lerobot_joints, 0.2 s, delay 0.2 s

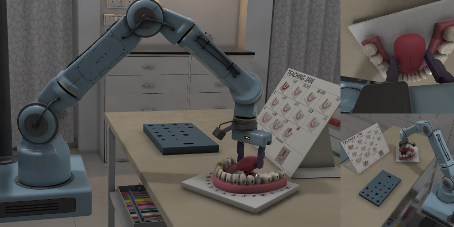R joints 21 39 2 92 -17 57 -67, 585 -187 73, 1 0 -100, 55 -84 1, 51. Torso joints 522. Base. Camera 41 -1372 494, 26 94 -23, 96 -26 3
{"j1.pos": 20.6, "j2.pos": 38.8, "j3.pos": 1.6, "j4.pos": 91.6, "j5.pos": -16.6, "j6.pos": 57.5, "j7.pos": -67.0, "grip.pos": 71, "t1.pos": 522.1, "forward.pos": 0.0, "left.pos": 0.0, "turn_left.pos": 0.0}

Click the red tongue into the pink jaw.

{"j1.pos": 20.8, "j2.pos": 39.3, "j3.pos": 1.8, "j4.pos": 91.5, "j5.pos": -16.3, "j6.pos": 57.4, "j7.pos": -67.2, "grip.pos": 57, "t1.pos": 522.1, "forward.pos": 0.0, "left.pos": 0.0, "turn_left.pos": 0.0}
